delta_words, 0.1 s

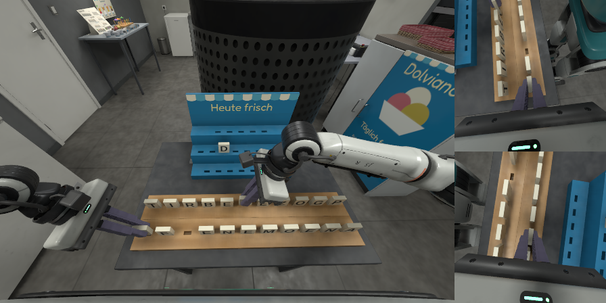R 56 445 203, -31 95 0, -1 0 100, 11. L -230 445 118, 45 89 1, 2 0 -100, 11. Base. Head 0 48. Camera 1354, 0 74 67, 100 0 0

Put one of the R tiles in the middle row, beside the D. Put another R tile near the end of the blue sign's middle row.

R right 4 up 38 away 5 tipaway 0 close 11 L right 6 up 38 away 6 close 11 E500500
